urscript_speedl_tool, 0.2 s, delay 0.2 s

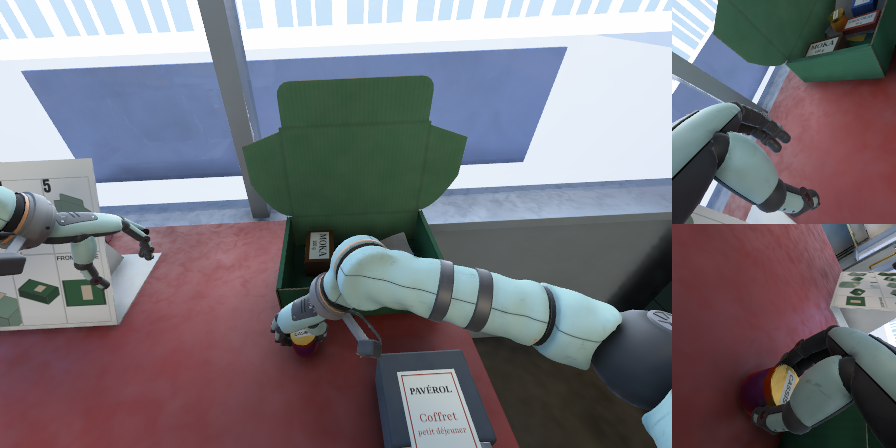R -70 449 270, -1 98 19, -100 0 -4, 35, tips 13 12 105, 18 61 105, 3 59 105. L -320 310 305, 0 100 0, -47 0 -88, 53, tips 13 -7 104, 18 -72 105, 3 -72 105. Base. Head 8 24. Camera 1277, -2 62 79, 100 3 0

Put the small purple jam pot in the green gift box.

speedl(in_tool([-0.005, -0.001, -0.021, 0.00, 0.00, 0.00]), a=5) # right
rq_move(196) # right
set_thumb([0.000, 0.000, 0.000]) # right
set_index([0.000, 0.000, 0.000]) # right
set_middle([0.000, 0.000, 0.000]) # right
speedl(in_tool([0.000, 0.000, 0.000, 0.00, 0.00, 0.00]), a=5) # left
rq_move(89) # left
set_thumb([0.000, 0.000, 0.000]) # left
set_index([0.000, 0.000, 0.000]) # left
set_middle([0.000, 0.000, 0.000]) # left
set_base([0.000, 0.000, 0.00])
set_head([0.00, 0.00])
